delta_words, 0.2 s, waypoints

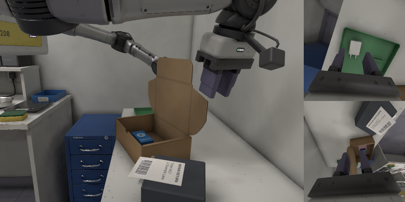R 130 69 395, -12 96 25, -90 0 -44, 28. L 100 229 966, 31 95 10, 31 0 -95, 50. Base. Camera 1084, 1 24 97, 100 -3 0

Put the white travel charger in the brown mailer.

R right 0 L left 1 down 2 near 1 tipaway 0 B500500500
